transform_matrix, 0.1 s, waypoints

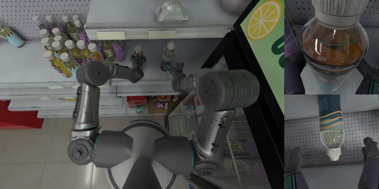R 428 -121 178, 90 10 -42, -10 100 2, 83, tips 0 -50 96, 8 49 97, -8 49 97. L 512 62 114, 94 1 -35, 1 -100 0, 53, tips 0 32 96, 8 -32 97, -8 -32 97. Camera 39 4 683, 38 3 -92, 8 -100 0
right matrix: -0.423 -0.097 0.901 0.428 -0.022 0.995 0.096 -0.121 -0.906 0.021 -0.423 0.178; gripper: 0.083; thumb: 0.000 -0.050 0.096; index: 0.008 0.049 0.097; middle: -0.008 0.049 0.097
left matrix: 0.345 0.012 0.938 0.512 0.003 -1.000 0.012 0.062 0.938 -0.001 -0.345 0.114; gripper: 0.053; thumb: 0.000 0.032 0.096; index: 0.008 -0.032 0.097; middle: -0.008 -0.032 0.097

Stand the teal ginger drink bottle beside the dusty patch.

right matrix: -0.413 -0.109 0.904 0.428 -0.026 0.994 0.108 -0.121 -0.911 0.021 -0.413 0.178; thumb: 0.000 -0.051 0.096
left matrix: 0.346 -0.062 0.936 0.516 -0.022 -0.998 -0.058 0.021 0.938 0.000 -0.347 0.108; gripper: 0.039; thumb: 0.000 0.002 0.087; index: 0.008 -0.006 0.091; middle: -0.008 -0.006 0.091
